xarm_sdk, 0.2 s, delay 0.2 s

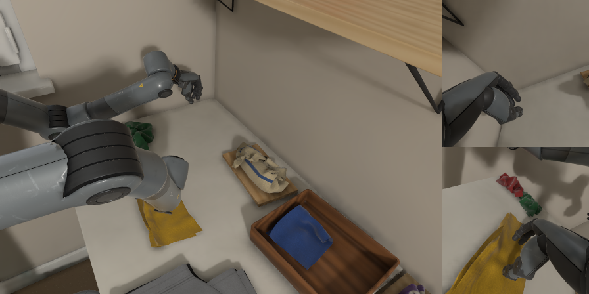R 483 88 33, 0 1 -100, -9 100 1, 60, tips 17 9 124, 27 85 124, 6 85 125, -16 85 121. L 690 370 179, 17 11 -98, -83 -52 -20, 10, tips 17 -34 123, 25 -60 124, 6 -60 125, -14 -61 121. Camera 405 -538 740, 31 70 -64, 92 -38 3
right.set_servo_cartesian([483.4, 87.5, 32.8, 179.2, 0.3, -174.6])
right.set_gripper_position(528)
right.move_thumb(16.8, 8.6, 123.6)
right.move_index(27.0, 84.7, 124.3)
right.move_middle(5.6, 84.7, 124.8)
right.move_ring(-16.0, 84.8, 121.4)
left.set_servo_cartesian([690.4, 370.3, 178.6, -168.4, 0.2, -58.1])
left.set_gripper_position(88)
left.move_thumb(17.1, -33.8, 123.4)
left.move_index(24.7, -60.4, 124.4)
left.move_middle(5.6, -60.1, 124.8)
left.move_ring(-13.8, -60.7, 121.0)

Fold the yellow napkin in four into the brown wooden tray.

right.set_servo_cartesian([473.3, 86.8, 20.5, 179.1, 0.3, -174.7])
right.set_gripper_position(532)
right.move_thumb(16.9, 8.3, 123.6)
right.move_index(26.8, 84.9, 124.3)
right.move_middle(5.6, 85.0, 124.8)
right.move_ring(-15.7, 85.0, 121.4)
left.set_servo_cartesian([690.5, 370.3, 178.5, -168.4, 0.2, -58.1])
left.set_gripper_position(90)
left.move_thumb(17.2, -33.5, 123.4)
left.move_index(24.4, -60.6, 124.2)
left.move_middle(5.6, -60.1, 124.5)
left.move_ring(-13.9, -60.8, 121.0)
